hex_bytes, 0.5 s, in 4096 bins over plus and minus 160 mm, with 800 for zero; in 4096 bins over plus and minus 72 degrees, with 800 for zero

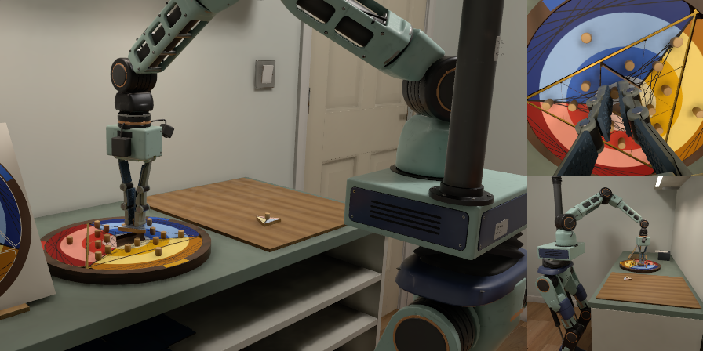R -248 344 1111, 0 100 0, 91 0 -42, 10. Base. Camera 410, 1 22 98, 100 -4 0

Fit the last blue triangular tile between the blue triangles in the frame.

7F27F885D8007FE80DF39800800800
